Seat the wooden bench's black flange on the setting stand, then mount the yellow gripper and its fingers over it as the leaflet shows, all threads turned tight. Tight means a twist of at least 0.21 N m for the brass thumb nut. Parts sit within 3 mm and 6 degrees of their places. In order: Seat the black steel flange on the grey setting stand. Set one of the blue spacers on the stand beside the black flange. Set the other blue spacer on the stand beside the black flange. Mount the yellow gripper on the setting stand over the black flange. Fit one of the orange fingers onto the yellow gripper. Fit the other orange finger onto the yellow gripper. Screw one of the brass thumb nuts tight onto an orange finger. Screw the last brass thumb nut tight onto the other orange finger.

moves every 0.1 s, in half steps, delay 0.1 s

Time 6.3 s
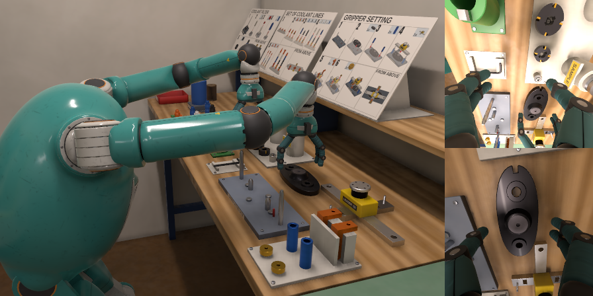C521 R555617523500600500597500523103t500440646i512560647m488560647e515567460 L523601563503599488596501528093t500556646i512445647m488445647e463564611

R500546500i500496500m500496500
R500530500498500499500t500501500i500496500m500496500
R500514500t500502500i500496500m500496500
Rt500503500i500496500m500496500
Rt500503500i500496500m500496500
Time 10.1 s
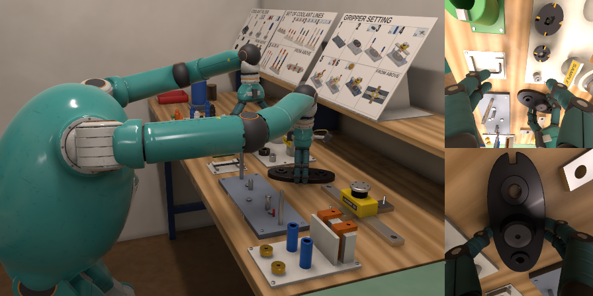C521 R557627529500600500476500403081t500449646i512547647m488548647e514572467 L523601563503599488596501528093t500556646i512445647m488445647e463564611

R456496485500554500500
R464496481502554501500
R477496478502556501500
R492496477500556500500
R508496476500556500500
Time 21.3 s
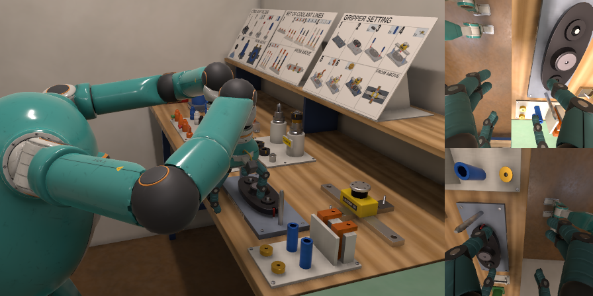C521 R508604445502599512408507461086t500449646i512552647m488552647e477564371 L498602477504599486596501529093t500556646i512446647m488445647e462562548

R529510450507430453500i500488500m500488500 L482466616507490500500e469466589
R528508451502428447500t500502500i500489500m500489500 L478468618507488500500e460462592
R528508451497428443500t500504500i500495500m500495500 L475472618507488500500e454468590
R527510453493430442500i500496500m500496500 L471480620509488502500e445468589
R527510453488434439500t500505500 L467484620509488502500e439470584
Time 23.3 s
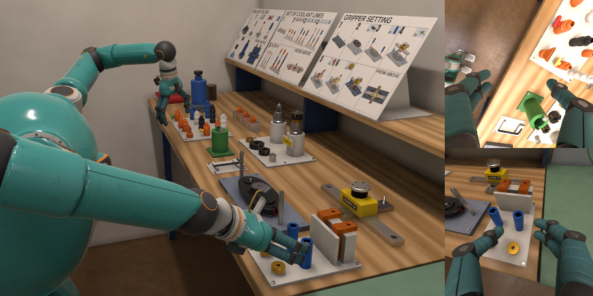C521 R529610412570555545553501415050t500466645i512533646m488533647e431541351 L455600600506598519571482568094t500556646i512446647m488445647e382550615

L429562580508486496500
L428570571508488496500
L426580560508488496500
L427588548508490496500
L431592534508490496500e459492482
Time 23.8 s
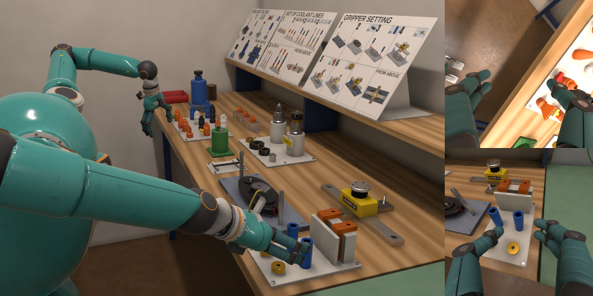C521 R529610412571555545553501415050t500466645i512533646m488533647e431541351 L436618621507596527562474575094t500556646i512446647m488445647e359546610

L433592520507490498500
L447578508505492496500
L463560500
L481532499501498498500
hold
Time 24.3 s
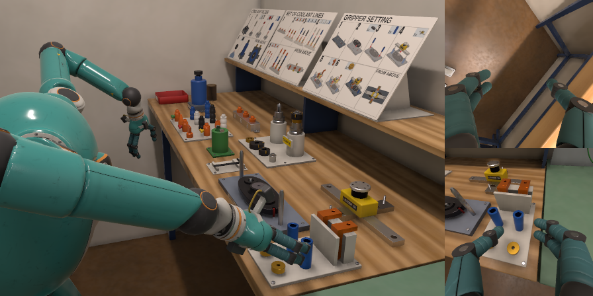C521 R529610412571555545553501415050t500466645i512533646m488533647e431541351 L420640626508594533555469577094t500556646i512446647m488445647e353544607

hold
L500500500
R502500501t500503500i500497500m500497500
R510508507t500505500i500495500m500495500
R521516513t500505500
R530524520t500505500i500495500m500495500
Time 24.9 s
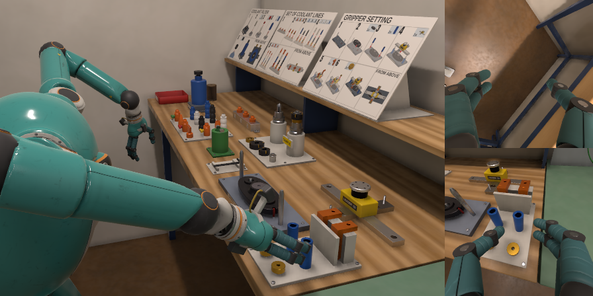C521 R530610413571555544553501415046t500468646i512531646m488531647e432542351 L419641626508594533555468577094t500556646i512446647m488445647e353544607

R535530523t500505500i500495500m500495500
R532526521t500505500i500495500m500495500
R522516514t500505500i500495500m500495500
R512508507t500505500i500495500m500495500
Rt500505500i500495500m500495500
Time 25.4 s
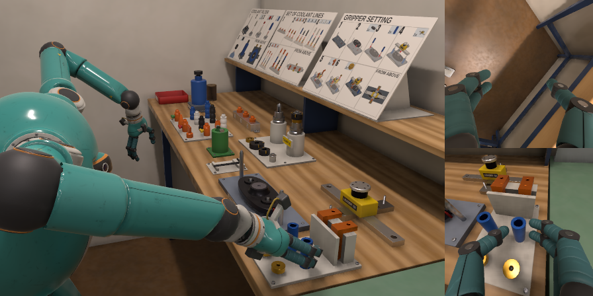C521 R538617418570555545553501415031t500476646i512524646m488524647e442549351 L419641626508594533555469577094t500556646i512446647m488445647e353544607

Rt500505500i500495500m500495500
Rt500505500i500495500m500495500
Rt500505500i500495500m500495500
Rt500500499i500495500m500499500
R500498500t500503498i500498499m500498499
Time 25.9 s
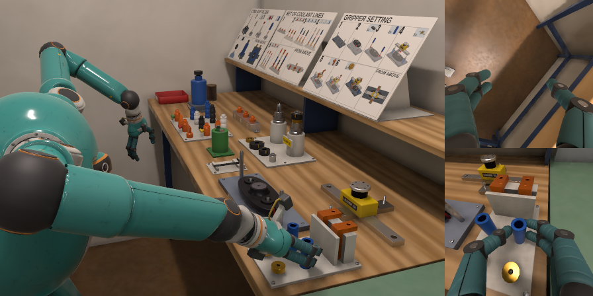C521 R538617418570555545553501415020t500481646i512518647m488518647e443550351 L419641626508594533555468577094t500556646i512446647m488445647e353544607

R500488500t500507497i500497498m500496498
R497472500t500511497i500496498m500494498
R498452503t500509497i500495498m500494498
R497438508i500494498
R491432526500498500500m500493498
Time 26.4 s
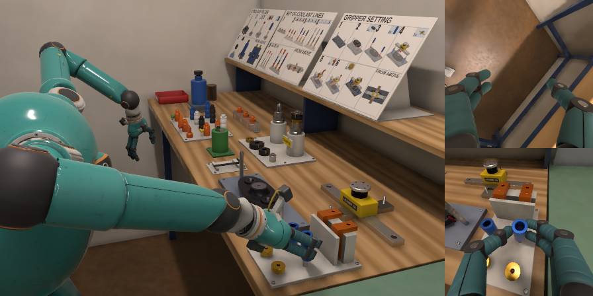C521 R538611418571555545553501415017t500483645i512518646m488518646e441548351 L419641625508594533555468577094t500556646i512446647m488445647e353544607

R485432548500496500500
R480440572500496500500
R477452589
R474460600500496500500
R473468602
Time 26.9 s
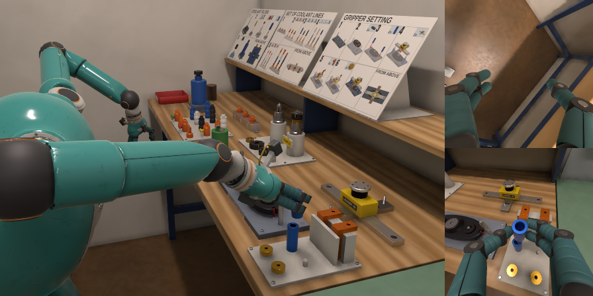C521 R534595433570555546555501416017t500483645i512517646m488518646e442547352 L419641626508594533555468577094t500556646i512446647m488445647e353544607

R473474602500496500500
R473478604501496498500e583524539
R472484606501496498500e588520552
R472488606500496500500
R472492606500496500500
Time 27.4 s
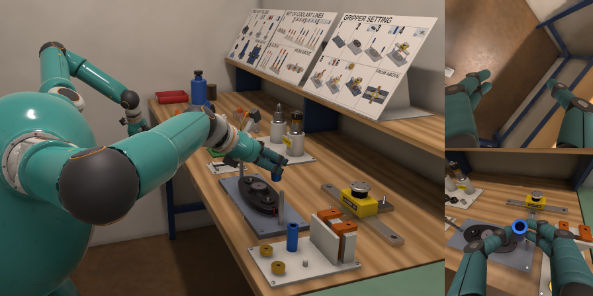C521 R526587462568555549557501418017t500483645i512517646m488517646e463553361 L419641626508594533555468577094t500556646i512446647m488445647e353544607

R472490606500496500500
R472496606500496500500
R472498606500496500500e569508605
R472500606500496500500
R470502605501496498500
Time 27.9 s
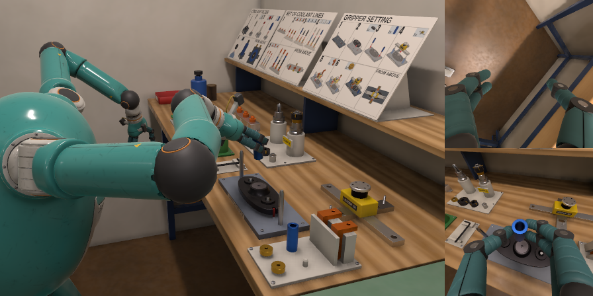C521 R519586491566555551560501420017t500483645i512517646m488518646e486558386 L419641626507594533555468577094t500556646i512446647m488445647e353544607

R473508602
R476512594500498500500
R481516570500498500500
R487520548
R495514524e503502522
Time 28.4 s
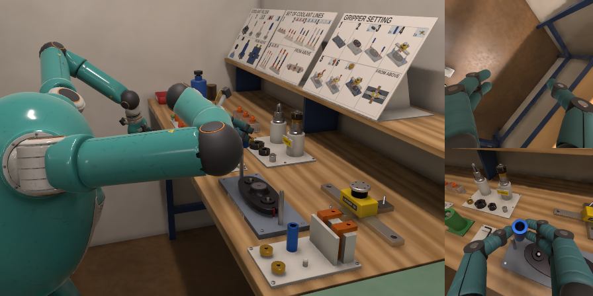C521 R512589516565555552562501422017t500483645i512517646m488517646e496561414 L419641626508594533555468577094t500556646i512446647m488445647e353544607

R497508508500498500500
hold
L500500500
hold
hold
R502500504486500512500
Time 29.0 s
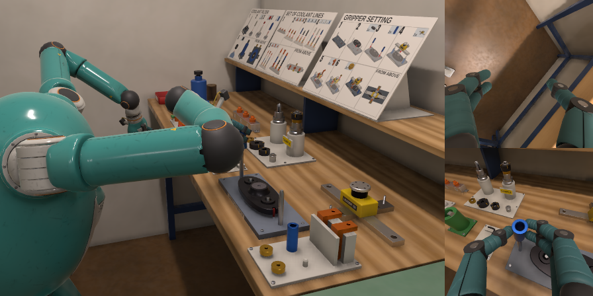C521 R511591519565555553563501422017t500483645i512517646m488517646e496561417 L419641626508594533555468577094t500556646i512446647m488445647e353544607

R502502507475500521500
R500508507481500516500
R498518503
R498524499
R500532497
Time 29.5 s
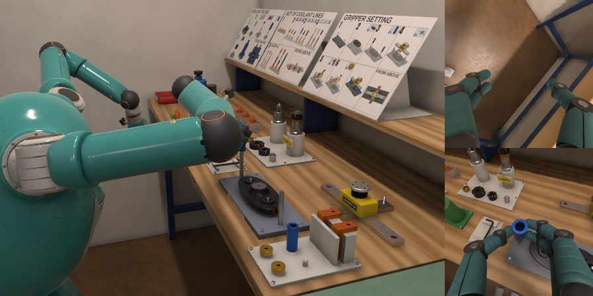C521 R511593520558568545563498422017t500483645i512517646m488517646e496559421 L419641626508594533555468577094t500556646i512446647m488445647e353544607

R501546498
R502558501
R502560501
R500558500
R500548500
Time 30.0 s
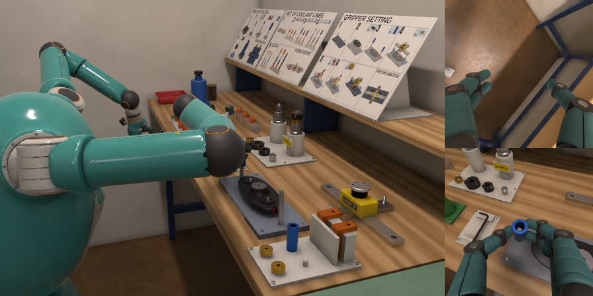C521 R511606520558567545563498422017t500483645i512517646m488517646e497566421 L419641626508594533555468577094t500556646i512446647m488445647e353544607

R500536500
R500526500
R500518500
R500508500
hold
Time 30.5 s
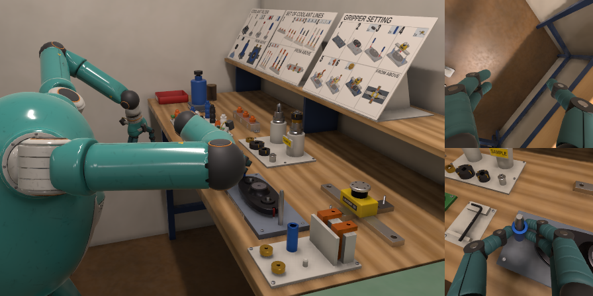C521 R511615520558567545563498422017t500483645i512517646m488517646e497572421 L419641626508594533555468577094t500556646i512446647m488445647e353544607

R501502498
hold
Rt500505499i500495499m500495498
Rt500502500i500498500m500498500
R498500499t500499500i500501500m500501500
R489490492t500498500i500503500m500503500
R477474483t500497500i500504500m500504500
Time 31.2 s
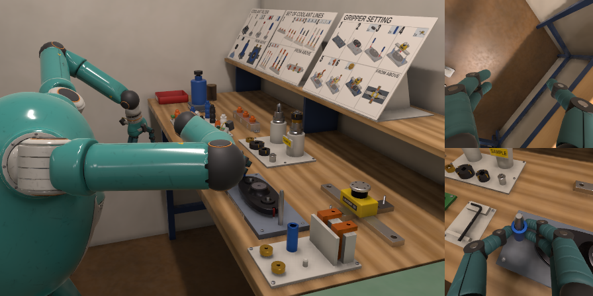C521 R511615520558567545563498422019t500482646i512518647m488518647e497572421 L419641626508594533555468577094t500556646i512446647m488445647e353544607

R480456483t500496499i500504499m500505500
R489444482t500488500i500511500m500512500e497460483
R495426469503498500500t500487500i500512500m500512500e492452467
R501412451504498498500e487446441
R509416427504498498500
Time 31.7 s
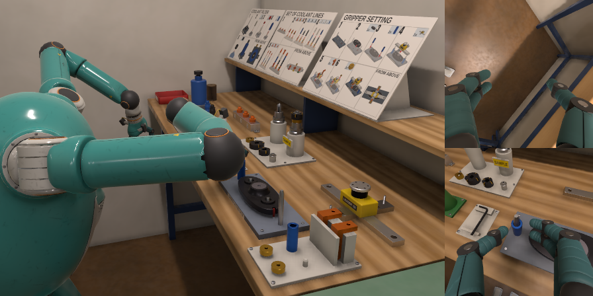C521 R507602515558567546563498423039t500471645i512528646m488528647e497564416 L419641626508594533555468577094t500556646i512446647m488445647e353544607

R513426408
R518442394501496498500
R520456388504496498500
R524472383504496498500
R525482382504496498500
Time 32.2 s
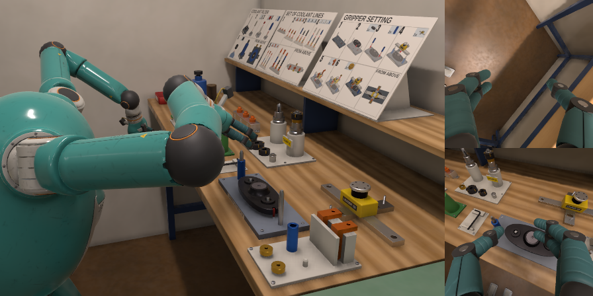C521 R511584489559564550565500424049t500466645i512533646m488533647e485555386 L419641626508594533555468577094t500556646i512446647m488445647e353544607

R526492380505496496500
R526502380
R526514380504498498500
R526522383504496498500
R527534386504496498500e387472462
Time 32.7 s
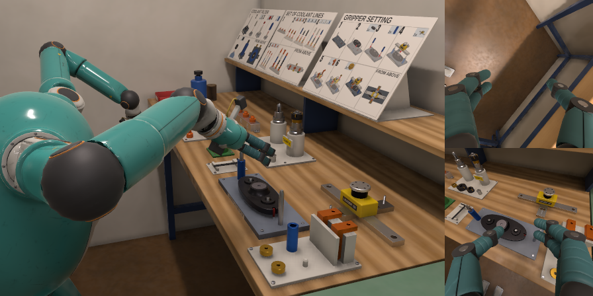C521 R518583457559560554567501426049t500466645i512533646m488533647e453549356 L419641626508594533555468577094t500556646i512446647m488445647e353544607

R526546393505496496500
R524562403505498496500
R521576417502498497500
R515580442502498497500
R509574467
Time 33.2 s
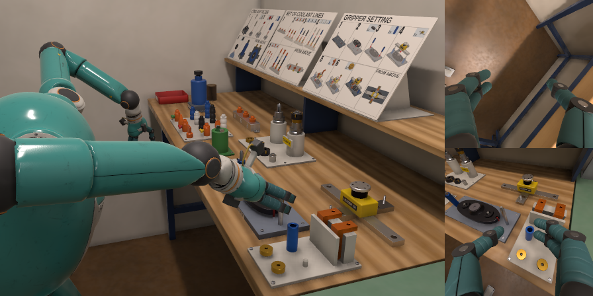C521 R524597429559556558569502428049t500466645i512533646m488533647e432544350 L419641626508594533555468577094t500556646i512446647m488445647e353544607

R503552485
R501530496
R500512497
hold
R500500500
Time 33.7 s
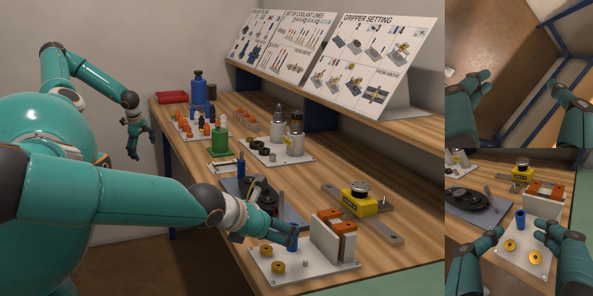C521 R525610424559555559570501428049t500466645i512533646m488533647e434546350 L419641626508594533555468577094t500556646i512446647m488445647e353544607

hold
hold
hold
R508508509t500504500i500496500m500496500
R521518518t500505500i500495500m500495500
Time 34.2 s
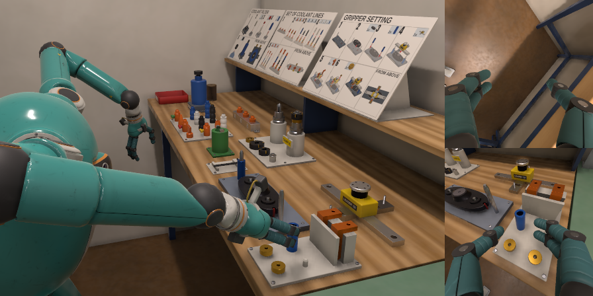C521 R526610425559556559570501428049t500466645i512533646m488533647e434546350 L419641626508594533555468577094t500556646i512446647m488445647e353544607

R533526526m500495500
R537528527t500505500i500495500m500495500
R529524524t500505500i500495500m500495500
R520516517t500505500m500495500
R511508508t500505500i500496500m500495500
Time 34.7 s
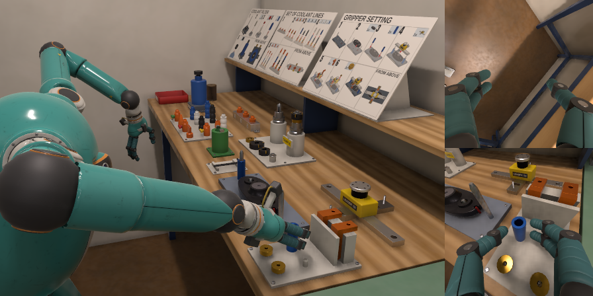C521 R533616431559555559570502429034t500474645i512526646m488525647e446550352 L419641626508594533555469577094t500556646i512446647m488445647e353544607

Rt500505500i500496500m500495500
Rt500505500i500496500m500495500
Rt500505500i500496500m500495500
Rt500505500i500496500m500495500
Rt500505500i500496500m500495500
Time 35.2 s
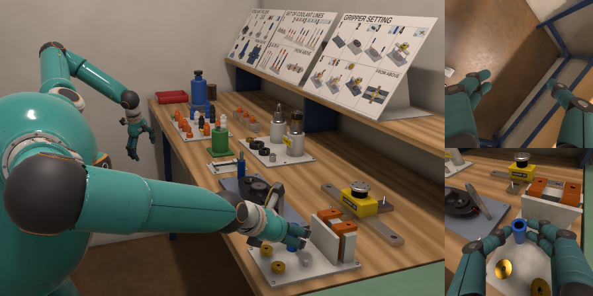C521 R534617432559555559570502429022t500481645i512520646m488519647e448551353 L419641626508594533555468577094t500556646i512446647m488445647e353544607

Rt500499500i500496500m500500499
Rt500501499i500499500m500498499
R500498500t500505498i500498499m500496498
R500486500t500510497i500497499m500494499
R499468502t500511496i500495498m500492498
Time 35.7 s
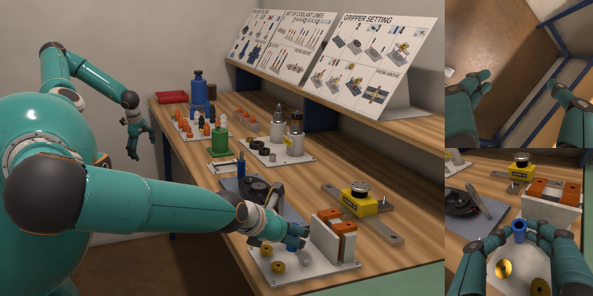C521 R534617432559555559570502428019t500482645i512518646m488518646e448551353 L419641626508594533555468577094t500556646i512446647m488445647e353544607

R496444505t500509497i500494498
R495426514m500491497
R493416537500502500500
R491418563500504500500
R489432579500504500500
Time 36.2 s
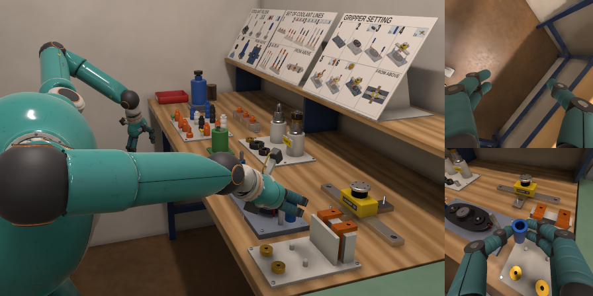C521 R533599438560555558569502428018t500483645i512518646m488518647e445548353 L419641626508594533555468577094t500556646i512446647m488445647e353544607

R489450579500504500500
R493474564501504498500
R495494544
R496504522
R498504506
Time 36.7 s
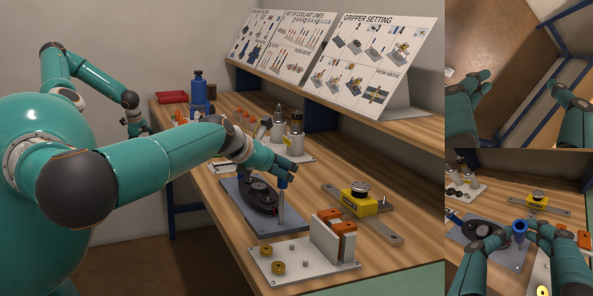C521 R531590454562555557567502426018t500483645i512518646m488518647e455552356 L419641626508594533555468577094t500556646i512446647m488445647e353544607

hold
R500502500
hold
hold
hold
R500502503493500500500
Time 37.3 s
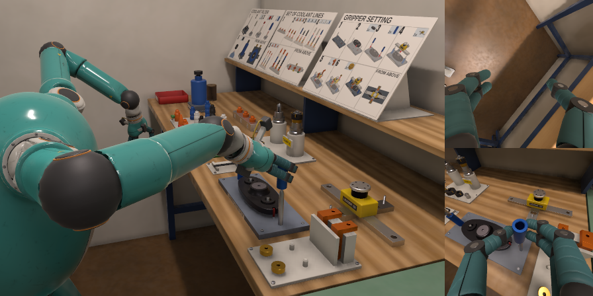C521 R531591455561555557567502426018t500483645i512518646m488518647e456552357 L419641626508594533555468577094t500556646i512446647m488445647e353544607

R501504506486500499500
R501510506
R500516503e505498504
R500526500
R500532500
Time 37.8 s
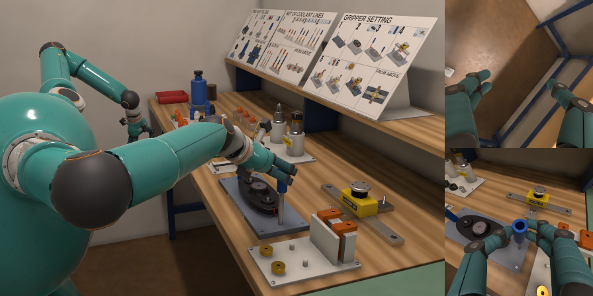C521 R531594455562558553567497426018t500483645i512518646m488518647e459553358 L419641626508594533555468577094t500556646i512446647m488445647e353544607

R500548500499500502500
R500556500
R500560500
R500556500
R500548500
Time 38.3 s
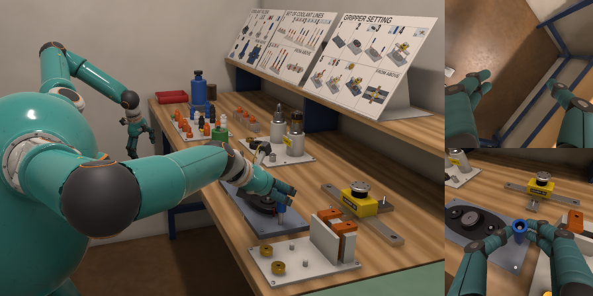C521 R531608455561559553567497426018t500483645i512518646m488518647e461556359 L419641626508594533555468577094t500556646i512446647m488445647e353544607

R500536500
R501526498
R500518500
R500510500
hold
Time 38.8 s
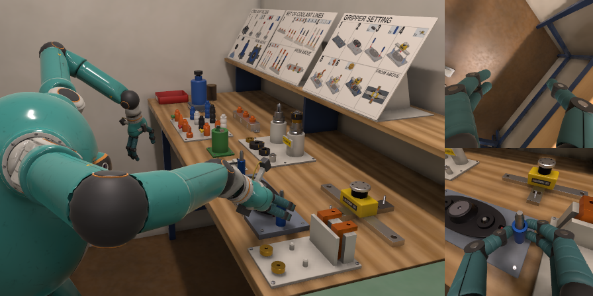C521 R531615455561559553567497426018t500483645i512518646m488518647e463560359 L419641626508594533555468577094t500556646i512446647m488445647e353544607

hold
Rt500504499i500497499m500496499
R498500499t500501500i500499500m500499500
R488490489t500498500i500502500m500502500
R477478481t500497500i500503500m500503500
R483464483500504500500t500496500i500504500m500504500
R499458494500508500500t500492500i500507500m500508500
R531456512502512501500t500484500i500515500m500515500
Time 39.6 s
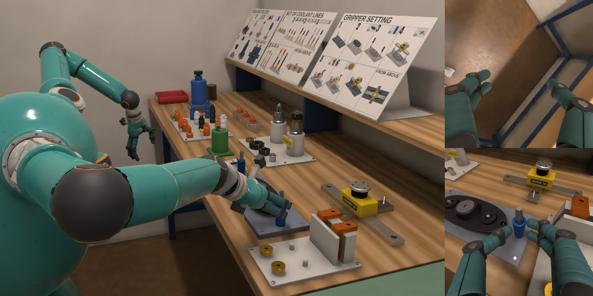C521 R528611452562559552566497425024t500480646i512521646m488521647e458556357 L419641625508594533555468577094t500556646i512446647m488445647e353544607

R563458526502518501500t500478500i500522500m500521500
R589468541502524501500t500474500i500527500m500526500e577526557
R606482548502530501500t500475500i500528500m500528500e594534579
R613500553502534501500t500480499m500521499e593538590
R611520549503532500500t500487499m500512499
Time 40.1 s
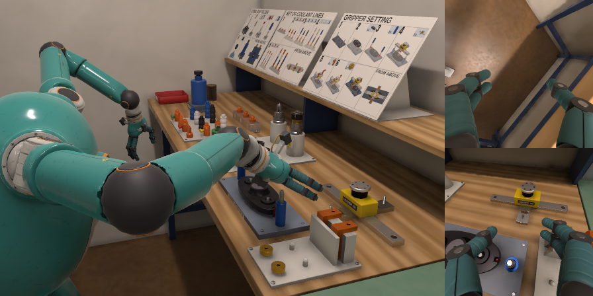C521 R546602460570559540551499414082t500450646i512550647m488549648e473561368 L419641626508594533555468577094t500556646i512446647m488445647e353544607

R595530540502526497500
R572546528501520498500t500497500
R545536516501514498500t500499500
R522522507501508498500
R507510500
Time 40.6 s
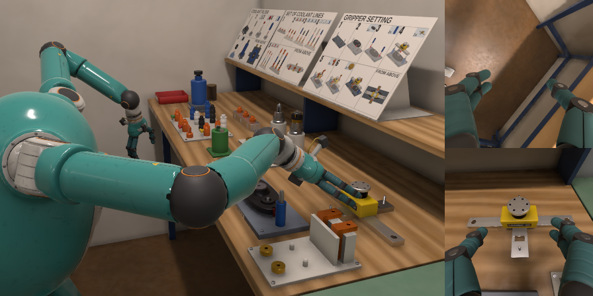C521 R568610469577559525531500405106t500437645i512561647m488561647e489571387 L419641626507594533555469577094t500556646i512446647m488445647e353544607

hold
hold
R500500500
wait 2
R514512505t500506500i500496500m500495500
R529524511
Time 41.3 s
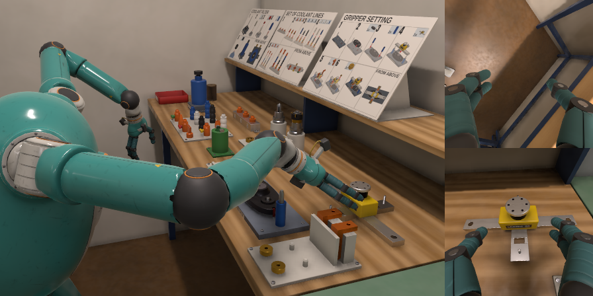C521 R569611469577558524530500405106t500437645i512561647m488561647e489572388 L419641626508594533555468577094t500556646i512446647m488445647e353544607

R545536516i500496500
R551538518500500497500i500496500m500495500
R543532516t500501500i500496500m500495500
R530520510t500502500i500496500m500495500
R515510503t500503500i500496500m500495500
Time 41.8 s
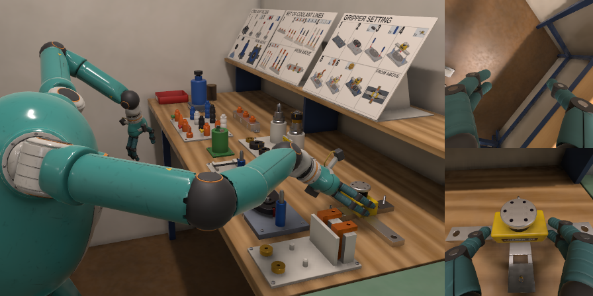C521 R580620473578558524530500405094t500443645i512555647m488554647e492578396 L419641626508594533555468577094t500556646i512446647m488445647e353544607

Rt500504500i500496500m500501500
Ri500495500m500501500
Rt500504500
Rt500499500i500499500m500499500
Rt500509500i500492500m500491500
Rt500520500i500484500m500483500
Rt500528498i500477499m500478499
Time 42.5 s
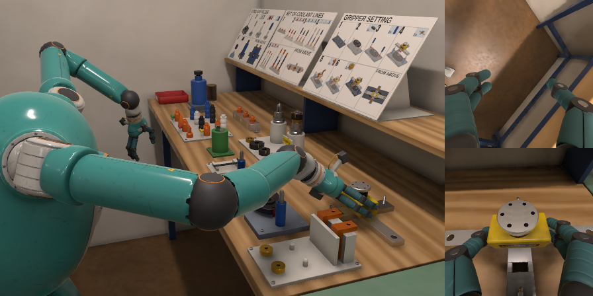C521 R582621473578558524530500405086t500448645i512551647m488551647e493579398 L419641626508594533555468577094t500556646i512446647m488445647e353544607

hold
Rt500529496i500476498m500477498
R499498502
R500492500
R500484500t500528497
R500474500
R499462502
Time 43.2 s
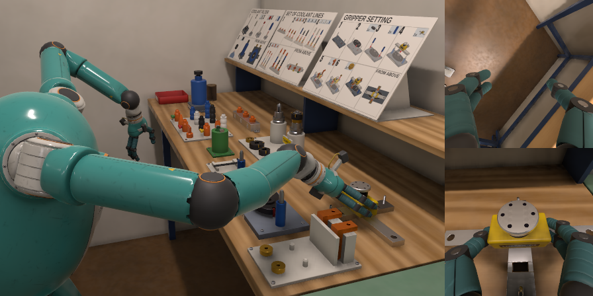C521 R582621473577559524530500405084t500449645i512550647m488550647e493579398 L420641626507594533555469577094t500556646i512446647m488445647e353544607

R490450503
R479440505501500498500
R465442507
R453446510e497470488
R439456512e495474486
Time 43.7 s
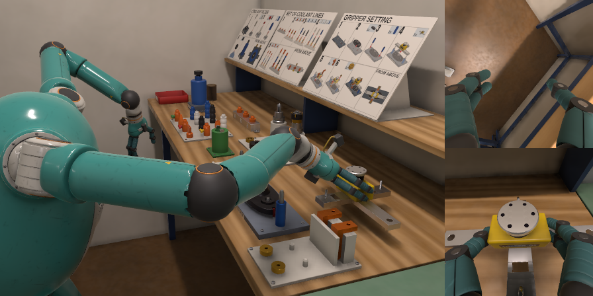C521 R577610475578558524530500405084t500449645i512550647m488550647e492574396 L420641626508594533555468577094t500556646i512446647m488445647e353544607

R432454515e493476485
R425452517e494476488
R418458517e496478492
R415460517e496480495
R415462517e499480502
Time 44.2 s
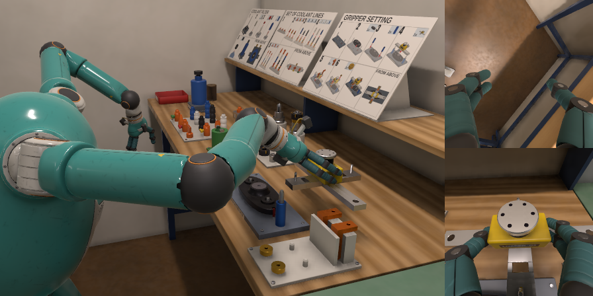C521 R558600479578558524530500405084t500449645i512550647m488550647e491568393 L420641626507594533555469577094t500556646i512446647m488445647e353544607

R417464519e501482506
R417470519e502482511
R419470520e504482515
R423474518e505482521
R429484515e506490522
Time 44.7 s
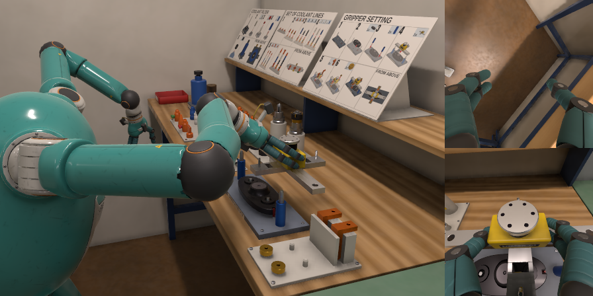C521 R536592484578558525530500405084t500449645i512550647m488550647e491563394 L420641626508594533555468577094t500556646i512446647m488445647e353544607

R438480514e506490522
R446488513e506492522
R456496510e506496519
R468500506e504498515
R480506503e503502510
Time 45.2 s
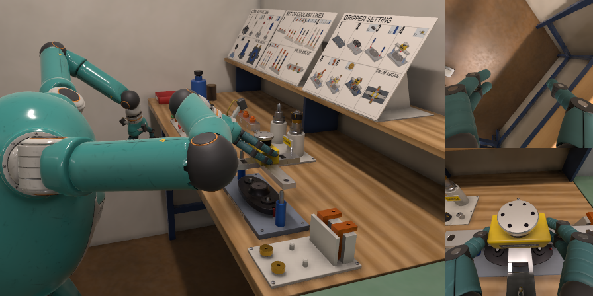C521 R522591488578558525530500405084t500449645i512550647m488550647e493562399 L420641626508594533555468577094t500556646i512446647m488445647e353544607

R490502500e501502508
R494498501e501502506
Re500498500
hold
hold
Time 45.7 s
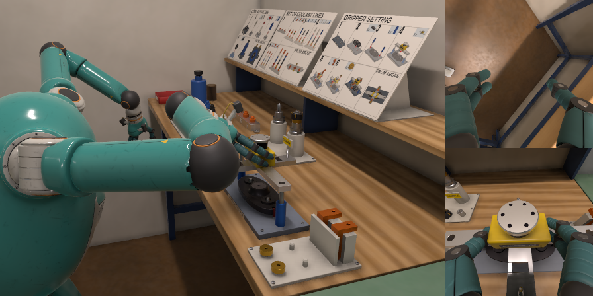C521 R521593488578558524530500405084t500449645i512550647m488550647e493563401 L420641626508594533555468577094t500556646i512446647m488445647e353544607

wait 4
R496492499
hold
hold
R496492499500500497500
R496494499
R497500500
R497506500
R496510499501500498500
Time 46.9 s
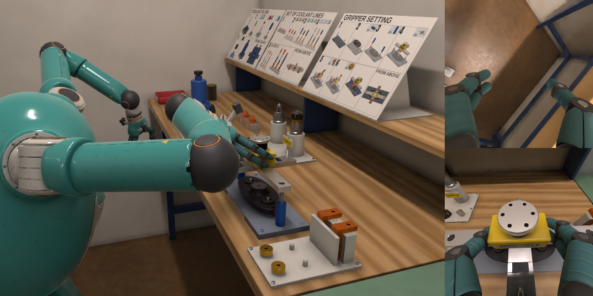C521 R521594488578557524530500405084t500449645i512550647m488550647e493563401 L420641626508594533555469577094t500556646i512446647m488445647e353544607

R496512499
R498516499
R498516499
R497512498
R496506499
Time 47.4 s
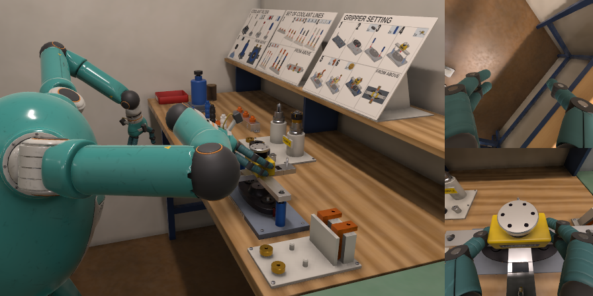C521 R521600488578557525530500405084t500449645i512550647m488550647e494567401 L420641626508594533555469577094t500556646i512446647m488445647e353544607

R497504500
R497502500
hold
hold
R498500499500500500500t500514500i500488500m500488500
R497498498t500501500i500500501m500500501
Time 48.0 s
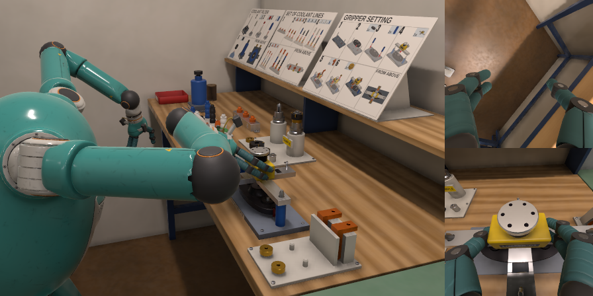C521 R521601488578557525530500405084t500449645i512551647m488550647e494568401 L420641626508594533555468577094t500556646i512446647m488445647e353544607

R480486493t500499500i500502500m500502500
R465474490500502500500t500498500i500503500m500503500
R463474486504506505500t500497500i500503500m500503500e498476499
R476472482512510511500t500494500i500504500m500504500
R498472472526524522500t500496500m500503500
